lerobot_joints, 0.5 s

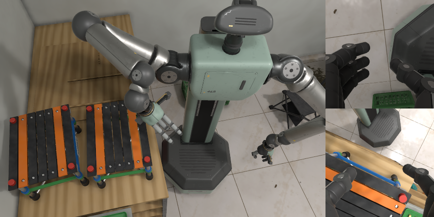R joints 6 124 23 136 -70 65 114, 274 -274 1196, -25 27 -93, 76 65 -2, 70, tips 0 -45 145, 23 103 129, 0 43 147, -23 102 129. L joints 40 55 -132 95 -4 -31 -155, 154 355 534, 0 0 -100, 0 -100 0, 30, tips 0 25 145, 23 -23 146, 0 -23 146, -23 -23 146. Torso joints 755. Base. Camera 770 -253 2050, -54 -1 -84, -1 100 0
{"right_j1.pos": 6.1, "right_j2.pos": 124.4, "right_j3.pos": 23.1, "right_j4.pos": 136.1, "right_j5.pos": -70.3, "right_j6.pos": 64.6, "right_j7.pos": 113.6, "right_grip.pos": 55, "right_thumb_x.pos": 0.0, "right_thumb_y.pos": -44.9, "right_thumb_z.pos": 145.1, "right_index_x.pos": 23.0, "right_index_y.pos": 102.6, "right_index_z.pos": 129.2, "right_middle_x.pos": 0.0, "right_middle_y.pos": 42.5, "right_middle_z.pos": 146.7, "right_ring_x.pos": -23.0, "right_ring_y.pos": 102.4, "right_ring_z.pos": 129.2, "left_j1.pos": 40.5, "left_j2.pos": 54.9, "left_j3.pos": -131.6, "left_j4.pos": 94.8, "left_j5.pos": -4.4, "left_j6.pos": -30.8, "left_j7.pos": -155.2, "left_grip.pos": 24, "left_thumb_x.pos": 0.0, "left_thumb_y.pos": 24.7, "left_thumb_z.pos": 144.8, "left_index_x.pos": 23.0, "left_index_y.pos": -23.1, "left_index_z.pos": 146.3, "left_middle_x.pos": 0.0, "left_middle_y.pos": -23.1, "left_middle_z.pos": 146.3, "left_ring_x.pos": -23.0, "left_ring_y.pos": -23.1, "left_ring_z.pos": 146.3, "t1.pos": 755.5, "forward.pos": 0.0, "left.pos": 0.0, "turn_left.pos": 0.0}

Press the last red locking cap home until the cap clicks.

{"done": true}
